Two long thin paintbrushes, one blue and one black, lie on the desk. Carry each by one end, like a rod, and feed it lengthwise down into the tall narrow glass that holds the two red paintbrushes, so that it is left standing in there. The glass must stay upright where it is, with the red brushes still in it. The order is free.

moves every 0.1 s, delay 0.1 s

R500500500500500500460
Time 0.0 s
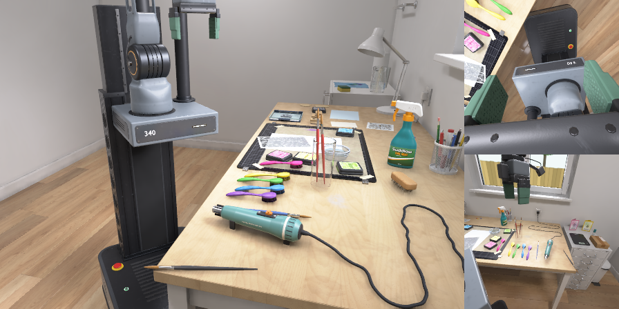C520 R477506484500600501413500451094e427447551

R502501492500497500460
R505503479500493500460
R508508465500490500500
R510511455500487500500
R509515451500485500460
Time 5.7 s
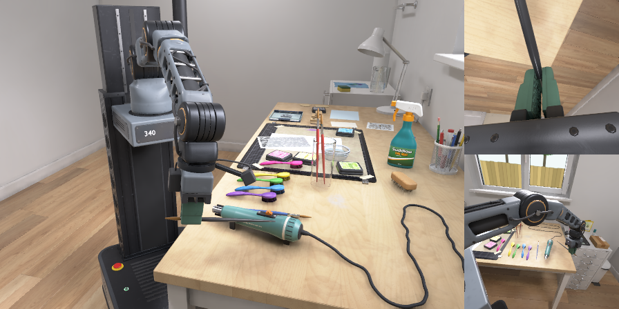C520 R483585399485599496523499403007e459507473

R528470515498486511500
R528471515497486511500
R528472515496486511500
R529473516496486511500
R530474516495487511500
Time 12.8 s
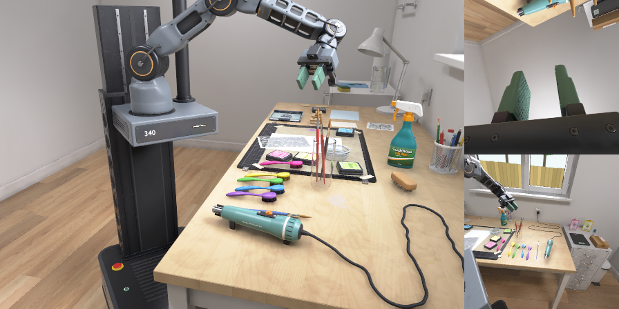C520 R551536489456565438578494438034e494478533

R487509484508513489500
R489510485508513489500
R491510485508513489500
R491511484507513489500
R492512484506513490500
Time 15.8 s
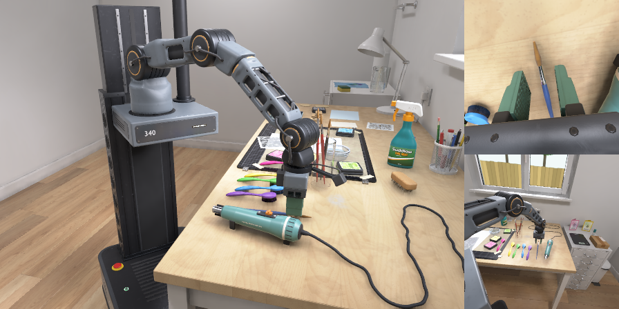C520 R540607443500600500474500404028e488511491

R498509501
R499506500
R500503500
hold
R500500500
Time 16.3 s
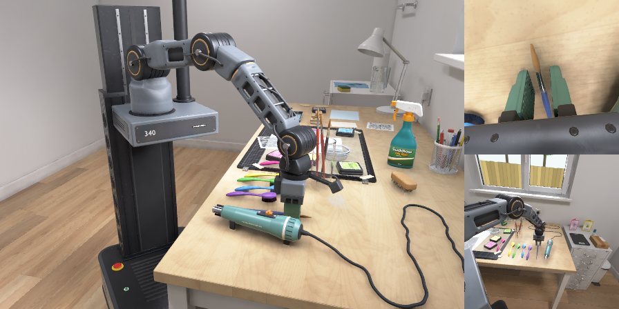C520 R539611443500600500474500404022e488514491

R500500500500500500478
hold
hold
hold
hold
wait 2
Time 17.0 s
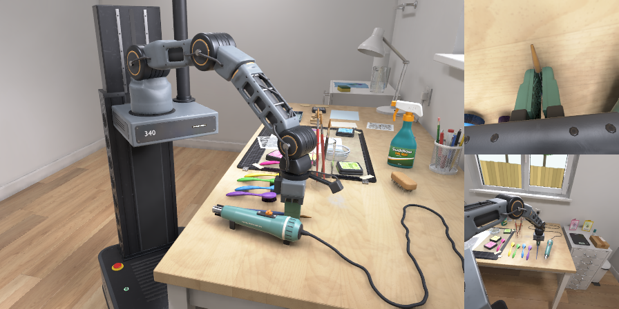C520 R539611443500600500474500404007e488514491

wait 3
R502486501499501502500
R504471502497503504500
R507458504493505506500
R510452506489507508500
R511450507487509509500
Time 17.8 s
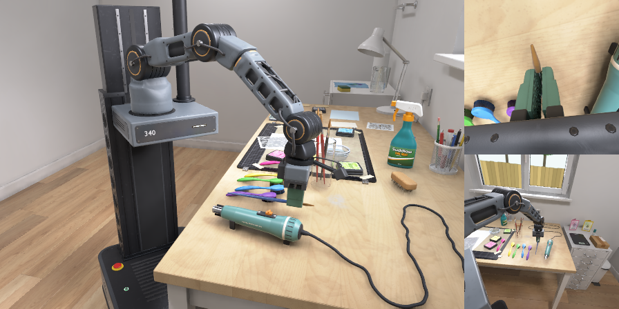C520 R541600444495600495470493405007e489506494

R510454506486510508500
R510457505485510506500
R509459505484510504500
R509461506484510502500
R508463506484510501500
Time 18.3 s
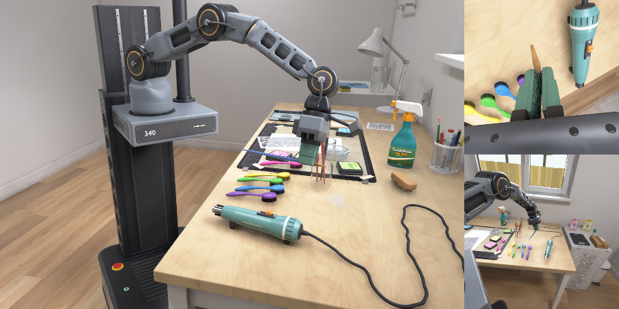C520 R547575447479593470456464418007e492494504

R508464505484510500500
R508464505484510499500
R508466506484509498500
R508467507484509497500
R508468507484509496500
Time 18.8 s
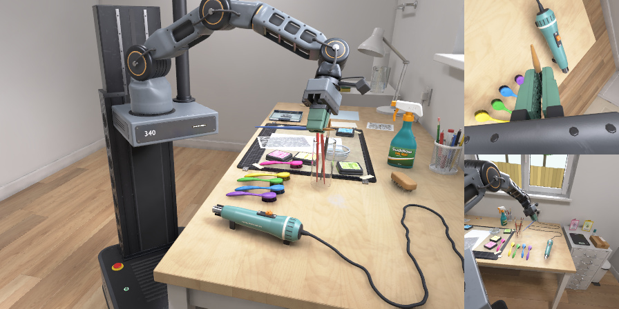C520 R551555451472581448442443442007e493488513

R508469508484508495500
R507469508483508494500
R507470509484507494500
R508472509484507493500
R507473510484507492500
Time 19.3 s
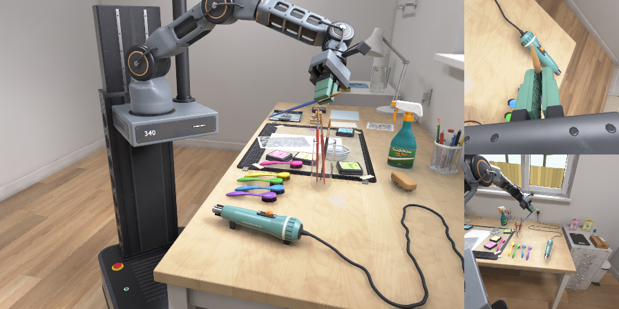C520 R555538455470564429429436472007e494484520

R507474511485506491500
R507475511485505490500
R507477511485505490500
R507478512485505490500
R507479513485504489500
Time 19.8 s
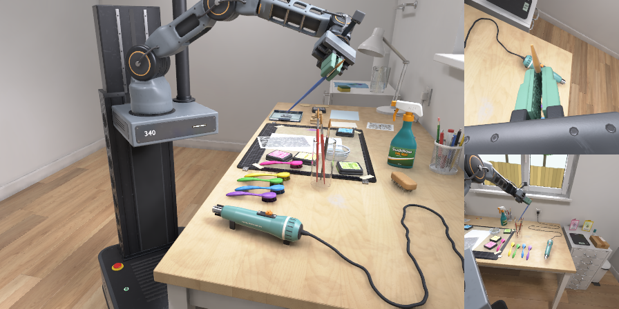C520 R559523461471546416416446499007e495482526

R507481514485504489500
R507484514486504489500
R508487515486502488500
R508490516486502487500
R508494517486502487500
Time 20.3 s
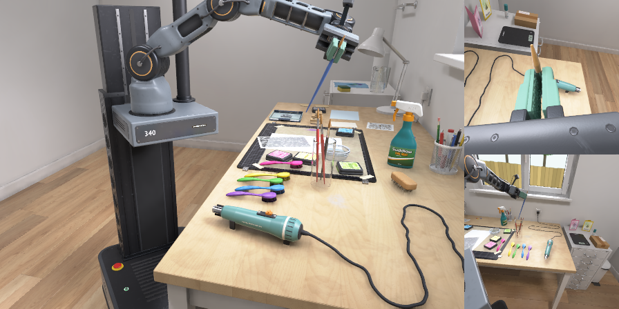C520 R564513469473528408407468518007e496482531

R510503517487501487500
R510512517487500488500
R509522515490499490500
R507529512493499493500
R504527507
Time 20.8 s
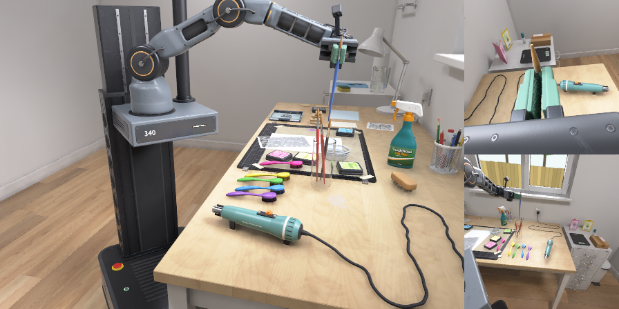C520 R569517478477511403403496523007e500488536

R502521503499500499500
R500511501
hold
hold
hold
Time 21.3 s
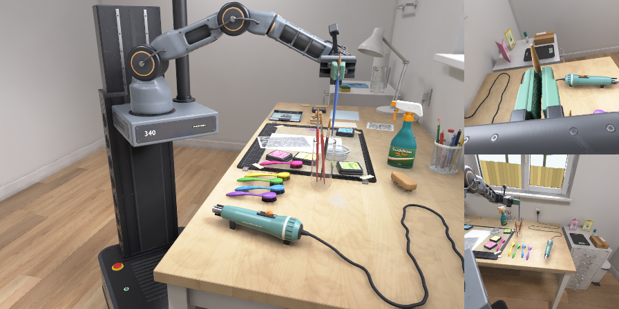C520 R570526480477508403403500523007e503493537

R500508500
R499518501
R500529503
R500537504
R501544504
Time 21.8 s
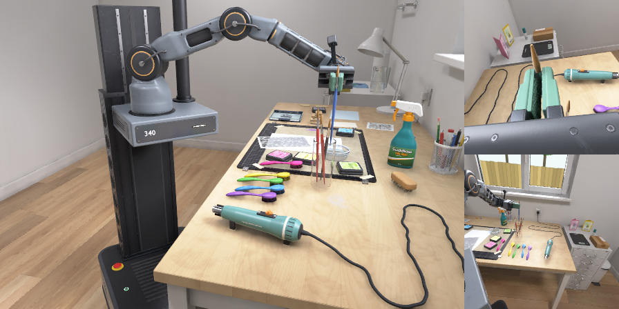C520 R570536481477508403403500523007e504496537

R501546503
R501543503
R500538503
R500528503
R501519502
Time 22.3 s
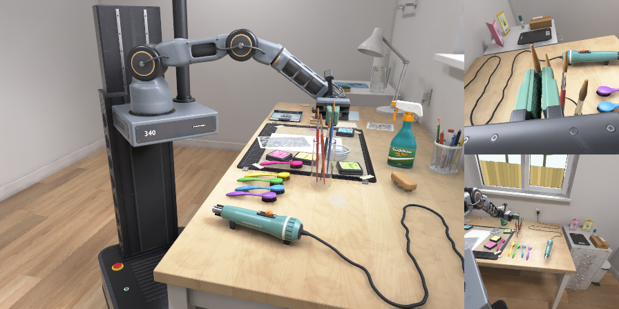C520 R570559483477508403403500523007e509511537

R500512501
R500507500
R500503500
hold
R500500500
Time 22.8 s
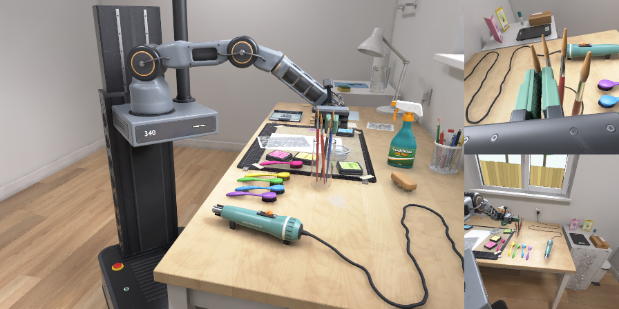C520 R571564483477508403403500523007e510516537

hold
R500500500500500500511
hold
hold
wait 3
R500500502
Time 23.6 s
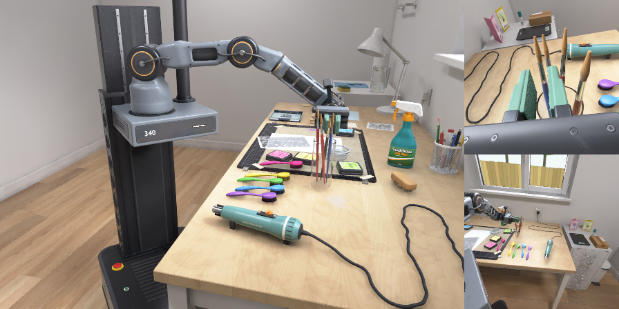C520 R571564483477508403403500523018e510517537

R502498510
R504496519500500500534
R507491530
R508486537
R508480538
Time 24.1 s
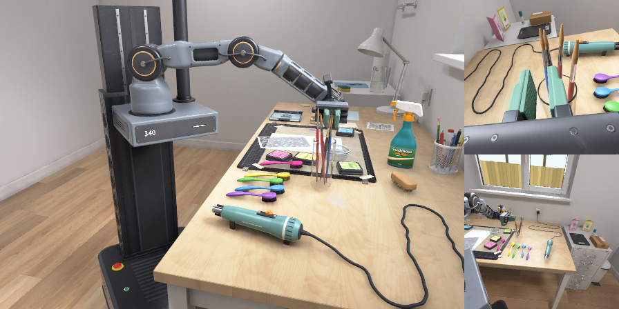C520 R573561494477508403403500523020e510517542

R508477533
R506480523
R503485515
R501492507
hold
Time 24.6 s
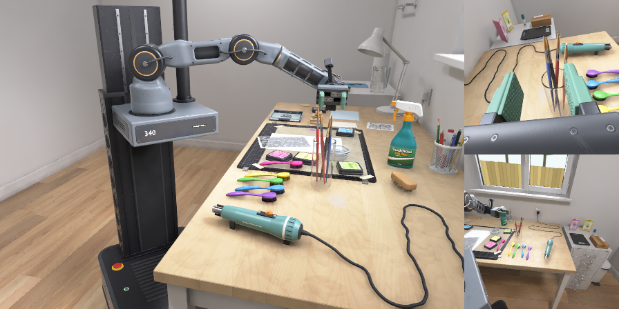C520 R576551508477508403403500523052e510515550

R500500500
hold
hold
hold
hold
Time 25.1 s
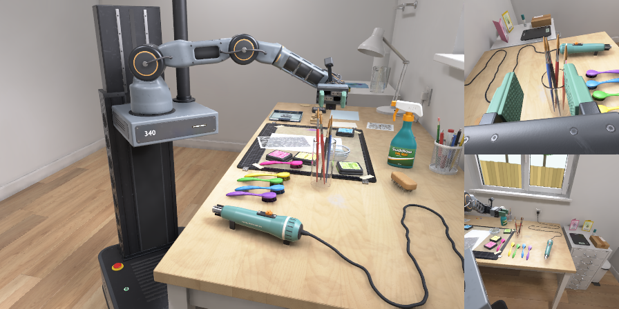C520 R576551508477508403403500523052e510515550

hold
hold
hold
hold
hold
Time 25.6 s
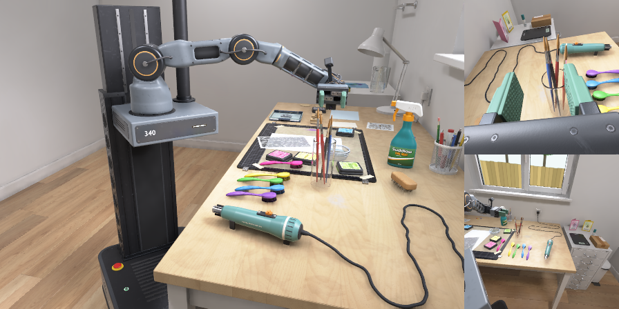C520 R576551508477508403403500523052e510515550

done
